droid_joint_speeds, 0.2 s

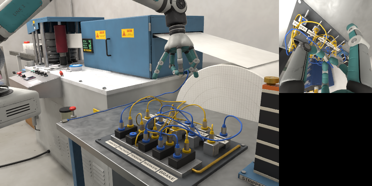R joints 37 40 70 -18 73 91, 527 -442 1025, -21 -20 -96, -51 -81 28, 21, tips 0 -17 132, 89 -29 145, 11 14 132, -12 15 132, -96 -31 142. Torso joints 654. Base. Camera -289 -756 1189, 82 50 -26, 51 -86 -3

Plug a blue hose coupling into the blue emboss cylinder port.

[-0.05, 0.32, 0.13, -1.10, -0.14, 0.66, 0.97, 0.000, 0.000, 0.000, 0.000, 0.000, 0.000, 0.000, 0.000, 0.000, 0.006, 0.002, 0.004, 0.000, 0.000, 0.000, 0.000, 0.000, 0.000, 0.00]
